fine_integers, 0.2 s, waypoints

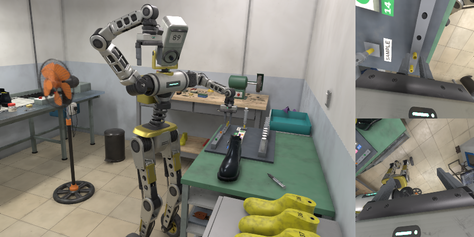R 251 -316 516, 0 0 -100, 0 -100 0, 110. L 200 490 62, 0 0 -100, -93 -36 0, 24. Base. Camera 1168 -1156 624, -63 72 -28, 74 67 4
25122,-31600,51643,-31404,-4,-12,11000,20026,48999,6225,-25906,17694,-36,2416,0,0,0

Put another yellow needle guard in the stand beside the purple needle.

25135,-31583,51645,-31406,-4,-10,11000,20027,48901,5125,-25908,17709,-32,2415,-1,0,0
